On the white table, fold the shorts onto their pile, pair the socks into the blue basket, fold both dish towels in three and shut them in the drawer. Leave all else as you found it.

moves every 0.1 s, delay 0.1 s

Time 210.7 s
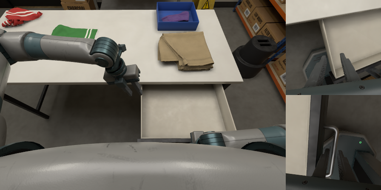C563 R558691265499600499499499400024e641609268 L490641323530595498595469493040e385575328 E500563

R500475499e500476502 L500475499e500476500
R499468499e500472502 L500468499e500471501
R499466499e500471502 L499466499e500469501
R499469499e500472501 L499469499e500471500
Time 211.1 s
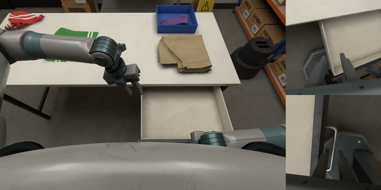C563 R558690264499600499499499400024e641608268 L490640323530595498595469493040e385575328 E500563

R500471499e500472501 L499471499e500472500
R500472499e500473501 L500472499e500473500
R500473499e500473501 L500473499e500474500
R500474499e500473501 L500473499e500474500
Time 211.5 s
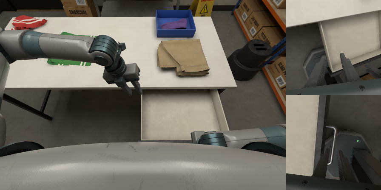C563 R558689264499600499499499400024e642609268 L490639323530595498595470493040e385575328 E500563

R499477499e499474500 L500477499e500476499
R499483500e499478500 L499483499e500481499
hold
hold
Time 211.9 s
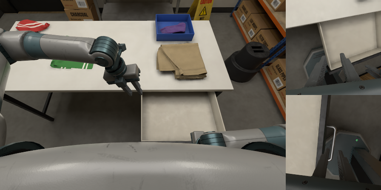C563 R558690264499600499499499400024e641608268 L490640323530595498595469493040e385575328 E500563

hold
hold
R502495510500497500503
R505492522500493500506
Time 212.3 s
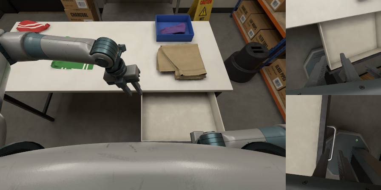C563 R558691265499600499499499400026e641609268 L490641323530595498595470493040e385575328 E500563

R508487539500489499500
R510484550500486499503
R509480557501484499500
R506477558501482500504
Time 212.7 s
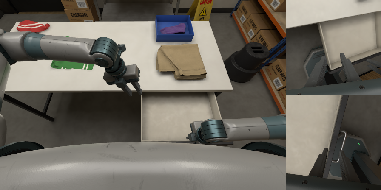C563 R560687277500600499512499401033e643603274 L490641323530595498595469493040e385575328 E500563

R502474555501480500500e500471534
R497471552500479500504
R493469550500478500500
R490468549500477500504
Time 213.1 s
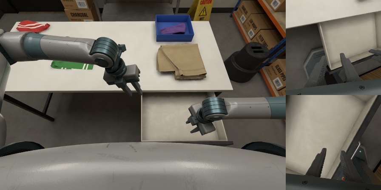C563 R561679295500600500533500406041e643594284 L490641323530595498595470493040e385575328 E500563

R489467548500477500500
R489467548500477500503
R489466548500478500500
R489467547501478500500
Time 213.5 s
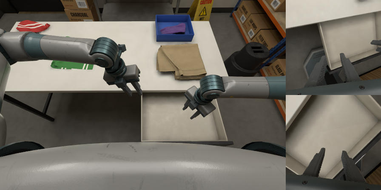C563 R558670309500600499554499416048e640587295 L490641323530595498595470493040e385575328 E500563

R490472539501481500500
R493478530501486500500
R495487517500491500500
R498493508500496500503
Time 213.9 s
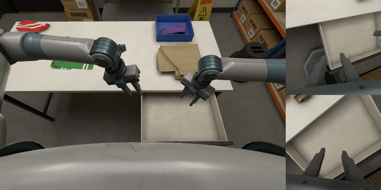C563 R555660324500600500572500431048e637580303 L490641323530595498595469493040e385575327 E500563

hold
hold
hold
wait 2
B500503500
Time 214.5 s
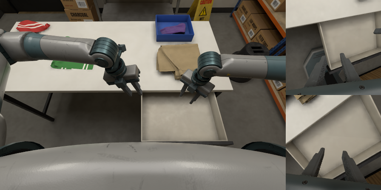C563 R555659325500600500574500432051e636579304 L490641323530595498595469493040e385575327 E500563

B501512500
B503524500
B504537500
B505547500
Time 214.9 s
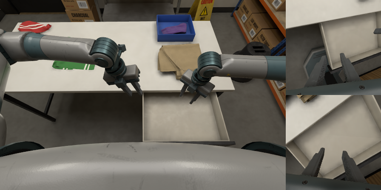C563 R554659325499600500574500432051e634579305 L489641323530595498595470493040e382575328 E500563

B506556500
B507561500
B507563500
B507562500
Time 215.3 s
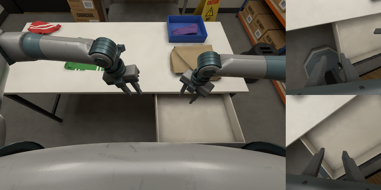C563 R554659325500600500574500432051e632579305 L490641323530595498595469494040e381575328 E500563

B506560500
B506554501
B505546501
B504536500
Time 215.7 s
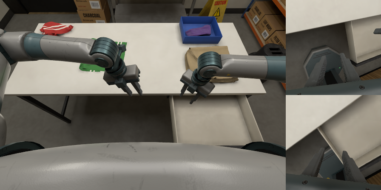C563 R555659325500600500574500432051e637579304 L491641323531595498595469493040e386575327 E500563

B503525500
B501512500
B503505500
R503500498 B509505500
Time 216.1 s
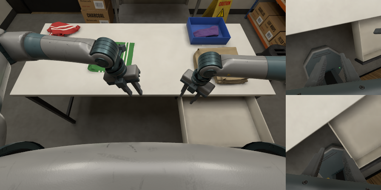C563 R556659325501600500574499432051e638579304 L491641323531595498595469493040e387575327 E500563

B518511500
B526518499
B534523499
B541528499
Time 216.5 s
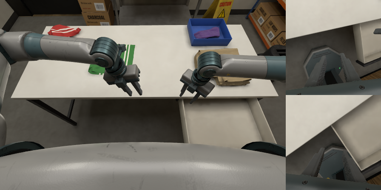C563 R554659326499600500574500432051e634580306 L489641324530595498595470493040e383575329 E500563

B547531499
B550533499
B552534499
B554535499
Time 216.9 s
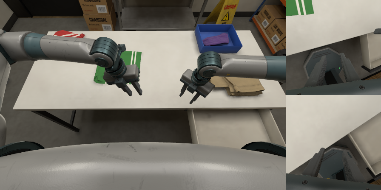C563 R555659326500600500574500432051e636579305 L490641323530595498595469494040e385575328 E500563

B554535499
B553535499
B550533499
L500499498 B546530499
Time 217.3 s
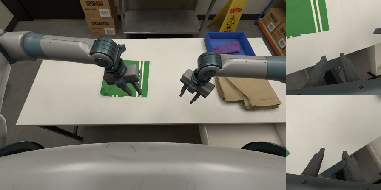C563 R555659325500600500574500432051e636579304 L490641323530595498595469493040e385575327 E500563

B540526500
B533522500
B526518500
B518512499
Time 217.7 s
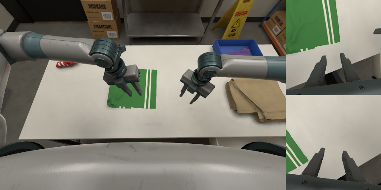C563 R555659324500600499574500432051e637579303 L490641322531595498595469494040e386575326 E500563

B510506499
hold
hold
hold
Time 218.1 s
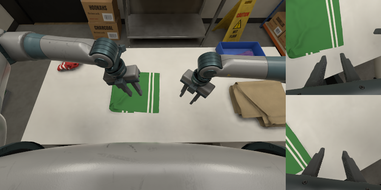C563 R555659324500600500574500432051e637579303 L491641322531595498595469493040e386575327 E500563

hold
hold
hold
hold
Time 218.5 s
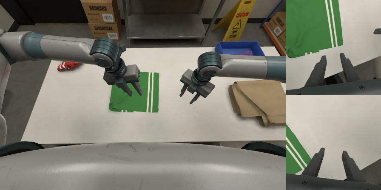C563 R555659325500600500574500432051e636579304 L490641323530595498595470494040e385575328 E500563

hold
hold
R492499508500498500500 L499503499500500501500
R482500519500495500500 L497508500500499502504
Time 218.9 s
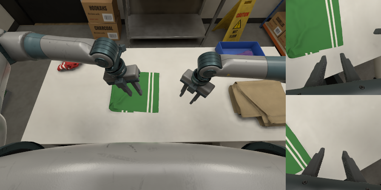C563 R555659325500600500574500432051e636579304 L490641323530595498595469493040e385575328 E500563

R470500533500491500500 L496513501500499504500
R461501543500488500500 L494517501500499505500
R456501549501486500500 L494520502501499506500
R454500551501486500503 L493521501501498507504
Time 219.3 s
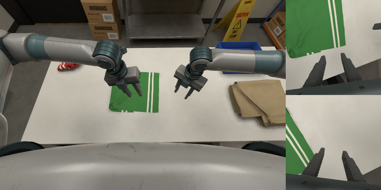C563 R547660334500600499579500438051e628580312 L489644323527596498596473494044e386576328 E500563

R453500551501486500500 L494521500501498507500
R453500551501486500500 L494520500501499507500
R452503549501486500500 L494521501501499507500
R451505547501486500500 L494522501500499507504
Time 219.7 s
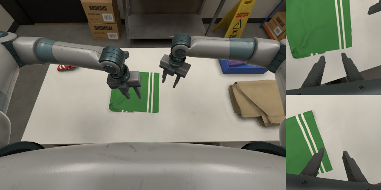C563 R533660351500600499588499452054e612581324 L488652324520598499598480496048e390579329 E500563

R448508542501485500500 L495524501500499507500
R445512538501484500500 L496525501500500507500
R442516533501484501500 L497526500501501507500e515509504
R440519529501484501500 L497526500501501507500
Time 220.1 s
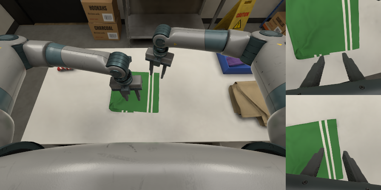C563 R519662364501600499594499465054e593582333 L486658324513599499599487497052e394583329 E500563

R440520527501484501500 L497527500501501507500
R441521525501484500500 L497527500501501507503
R450518521501486500500 L498523500501501506500
R462514515501489500500 L499517500500501504500
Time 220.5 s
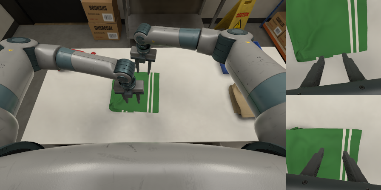C563 R497669375500600499599500485054e571584338 L485668325504600500600496495054e399586330 E500563

R477508509 L500509500
hold
hold
hold
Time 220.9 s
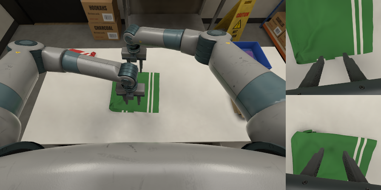C563 R487673379501600499600499494054e559585338 L485673325501600500600499494055e402588330 E500563

hold
hold
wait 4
R502498499 L500499498
L499499498
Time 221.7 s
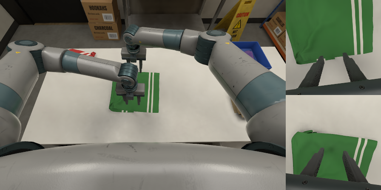C563 R487673380500600500600500494054e558585338 L485673325501600500600499494055e402589330 E500563

hold
hold
hold
R500513499501500500503 L501513499501500501500
R499527499501500500504 L501528499
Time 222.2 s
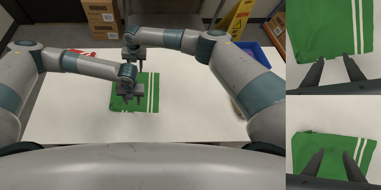C563 R487673380500600500600500494054e559585338 L484673325501600500600499494055e401589330 E500563

R498539498 L501539499e507520493
R497540498500500501500 L501540500e507519493
R498529498 L501529499
L501516499
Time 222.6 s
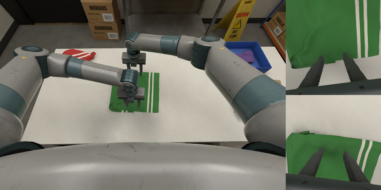C563 R487682380500600500600500494058e555591336 L484682325500600500600500494055e403594328 E500563

hold
hold
hold
hold
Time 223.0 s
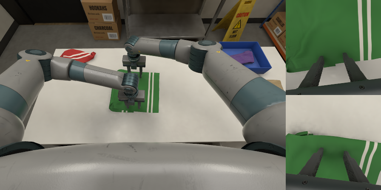C563 R486687380500600500600500494058e554593335 L485688325500600500600500494055e404596327 E500563

hold
R500500499
R500503499 L501503499
R500507499 L501507499
R501509499 L501509499
R501510499 L500509499
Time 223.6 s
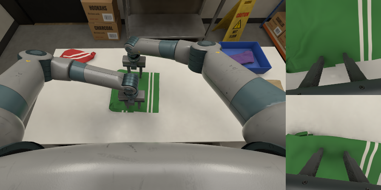C563 R486688380500600500600500494058e554593335 L485689325500600500600500494055e404597327 E500563

R501508499 L500507499
L500506499
R501505498 L500505499500500500497
R501504498 L500504499499500500508
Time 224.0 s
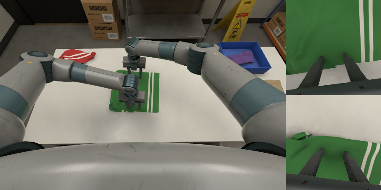C563 R486690381499600501600501494058e553595335 L485690325499600501600501494055e404598327 E500563

R501503498 L500503499499500499490
hold
L500503499500500499503
L500503499
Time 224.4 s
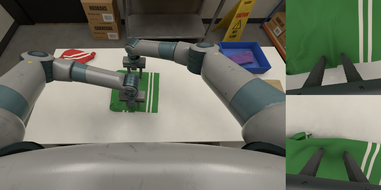C563 R486690381499600501600501494058e553594335 L485690325499600500600501494044e404598327 E500563

hold
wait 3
R501502498500500499490 L499503499500500500490
R501502498500500499490 L499502499500500500490
hold
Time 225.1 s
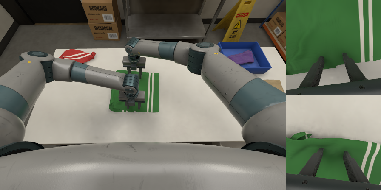C563 R486690380499600501600501494058e553594335 L485690325499600500600501494054e404598327 E500563

R502502498499500499503 L500502499501500499503
R502502498499500499494 L500502499501500499495
R502502498499500499490 L500502499500500500490
L500502499
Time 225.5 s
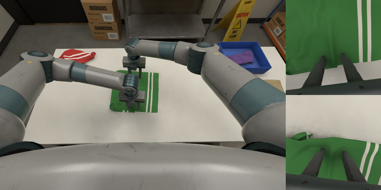C563 R486690380499600501600501494044e553594335 L485690325499600500600501494039e404598327 E500563

R502501499 L500502499500500500503
R502502499500500499493 L500502499500499499495
L500502499500499499490
hold
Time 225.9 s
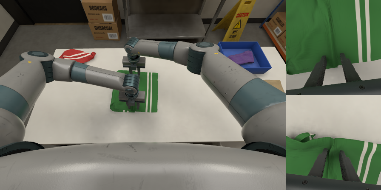C563 R486690380499600500600501494034e553594335 L485690325499600500600501494038e404598327 E500563

L501502499500500500504
R502502498500500500493 L501502499500500500496
hold
L500502499501500500495
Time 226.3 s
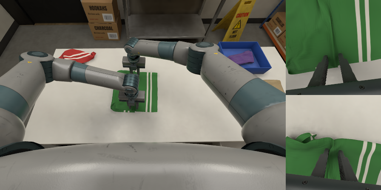C563 R486690380499600501600501494027e553594335 L485690325499600500600501494030e405598327 E500563

hold
hold
L501501499
R503503499499500499492 L501502499500500499492
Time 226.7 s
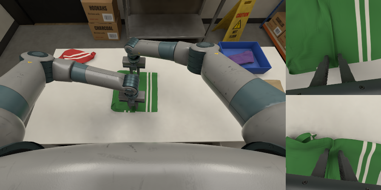C563 R486690380499600501600501494027e553594335 L485690325499600501600501494026e405598327 E500563

hold
R503502498
R502502498500500499500
R502502498500500499492 L500502499500500500493
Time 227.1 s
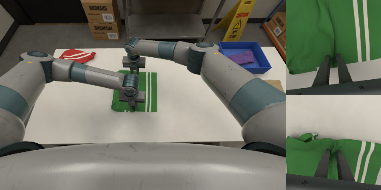C563 R486690380499600500600501494020e553594335 L485690325500600501600500494018e404598327 E500563

hold
hold
hold
R503503499500500500495 L499502499500500500495
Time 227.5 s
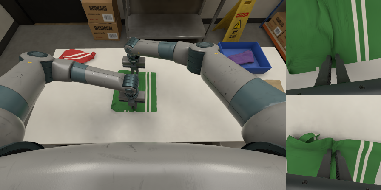C563 R486690380499600501600501494013e553594335 L485690325500600500600500494012e404598327 E500563

hold
R502503499
R502502499
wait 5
L499503498
hold
L499502498
hold
hold
